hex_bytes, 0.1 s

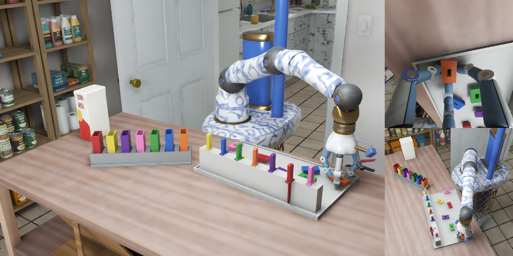R 409 616 1069, -1 100 0, -99 -1 -10, 35, tips 0 -25 146, 22 13 146, -22 12 146. Base. Camera 1611, -1 38 92, 100 4 0

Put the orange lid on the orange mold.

800800800800800800E0180080080080080080080D7F77F6800800800
